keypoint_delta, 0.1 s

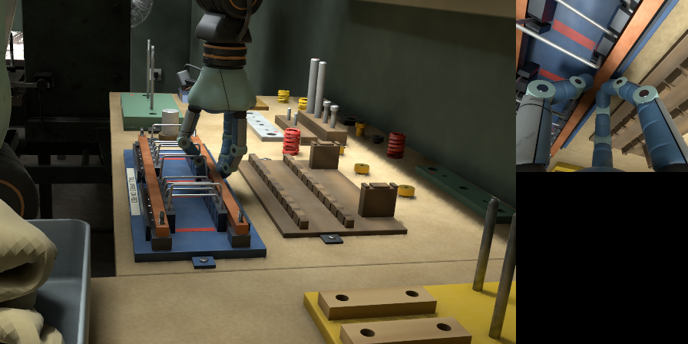R -39 262 850, 0 100 0, 97 0 23, 5, tips 0 -19 145, 5 4 145, -4 4 145. Base. Camera 304, 2 30 96, 100 -7 0

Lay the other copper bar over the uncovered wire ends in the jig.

R500501499477501495522501505t500525486i472483474m528482474 B500500500
